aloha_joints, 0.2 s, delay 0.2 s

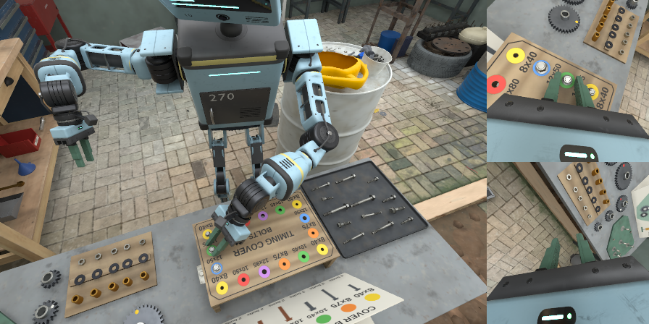R joints 100 110 -73 129 89 -71 120, 344 -498 267, 43 0 -90, 89 -16 42, 33. L joints 85 5 -71 67 -115 52 -6, 613 -114 133, 34 -60 -73, -88 -48 -1, 27. Torso joints 464. Base. Camera 886 -35 838, -64 5 -77, 10 99 -2
[1.480, 0.086, -1.236, 1.163, -2.010, 0.899, -0.110, 0.25, 1.747, 1.924, -1.270, 2.255, 1.560, -1.238, 2.097, 0.30, 0.464, 0.000, 0.000, 0.000]

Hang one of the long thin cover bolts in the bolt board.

[1.484, 0.094, -1.233, 1.177, -2.008, 0.907, -0.105, 0.28, 1.747, 1.924, -1.270, 2.256, 1.560, -1.239, 2.098, 0.30, 0.464, 0.000, 0.000, 0.000]
